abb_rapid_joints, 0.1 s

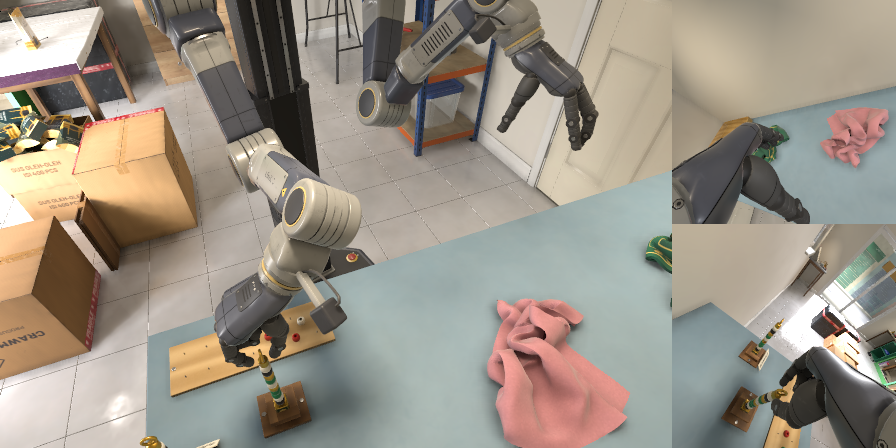R joints -2 47 7 58 -44 -106 87, 564 -343 992, 0 0 -100, -22 -98 0, 10, tips 15 29 124, 15 65 125, 7 42 72, -10 40 63, -22 40 58. L joints -31 41 34 107 -29 -97 1, 537 200 1121, 8 -4 -100, -94 -34 -6, 96, tips 15 12 123, 21 -106 124, 4 -106 125, -13 -107 122, -28 -104 102. Torso joints 702. Base. Camera 863 -360 1485, -64 33 -69, 52 85 -8
T_ROB_R: MoveAbsJ [-1.5,47.0,7.1,58.3,-44.0,-106.3,87.1], vmax, fine, tool0;
T_ROB_R: g_MoveTo 9.6;
T_ROB_R: Set_thumb [14.8,28.9,124.2];
T_ROB_R: Set_index [15.2,64.7,125.1];
T_ROB_R: Set_middle [6.6,42.4,72.3];
T_ROB_R: Set_ring [-10.0,40.0,62.8];
T_ROB_R: Set_little [-22.1,39.8,57.7];
T_ROB_L: MoveAbsJ [-31.0,41.3,33.8,107.0,-28.9,-97.2,1.4], vmax, fine, tool0;
T_ROB_L: g_MoveTo 96.0;
T_ROB_L: Set_thumb [15.0,12.0,123.1];
T_ROB_L: Set_index [21.1,-105.6,124.2];
T_ROB_L: Set_middle [4.0,-106.2,125.3];
T_ROB_L: Set_ring [-12.6,-106.9,121.5];
T_ROB_L: Set_little [-28.2,-104.4,102.2];
Set_torso [702.1];
Set_base [0.0,0.0,0.0];

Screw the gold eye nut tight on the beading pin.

T_ROB_R: MoveAbsJ [2.0,37.6,2.0,73.8,-36.9,-96.9,64.0], vmax, fine, tool0;
T_ROB_R: g_MoveTo 14.3;
T_ROB_R: Set_thumb [14.8,26.2,124.2];
T_ROB_R: Set_index [14.7,66.8,125.2];
T_ROB_R: Set_middle [6.6,43.4,74.3];
T_ROB_R: Set_ring [-9.9,40.0,64.1];
T_ROB_R: Set_little [-21.7,39.4,58.8];
T_ROB_L: MoveAbsJ [-31.0,41.4,33.7,107.0,-29.0,-97.3,1.4], vmax, fine, tool0;
